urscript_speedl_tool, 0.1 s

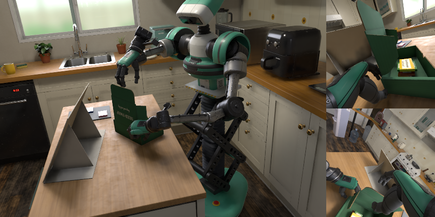R -176 361 1177, -4 100 -5, -73 -7 -68, 56, tips 15 11 124, 24 82 125, 6 82 126, -10 40 66, -22 39 60. L -155 605 1126, -16 88 44, 91 31 -29, 34, tips 15 -22 124, 23 -71 125, 7 -71 125, -10 -40 66, -21 -39 60. Base. Camera 1516, -3 39 92, 100 8 0

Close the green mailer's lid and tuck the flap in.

speedl(in_tool([0.003, 0.008, 0.000, 0.00, 0.00, 0.00]), a=5) # right
rq_move(108) # right
set_thumb([0.000, 0.000, 0.000]) # right
set_index([0.000, 0.000, 0.000]) # right
set_middle([0.000, 0.000, 0.000]) # right
set_ring([0.000, 0.000, 0.000]) # right
set_little([0.000, 0.000, 0.000]) # right
speedl(in_tool([0.000, 0.000, 0.000, 0.00, 0.00, 0.00]), a=5) # left
rq_move(165) # left
set_thumb([0.000, 0.000, 0.000]) # left
set_index([0.000, 0.000, 0.000]) # left
set_middle([0.000, 0.000, 0.000]) # left
set_ring([0.000, 0.000, 0.000]) # left
set_little([0.000, 0.000, 0.000]) # left
set_base([0.000, 0.000, 0.00])
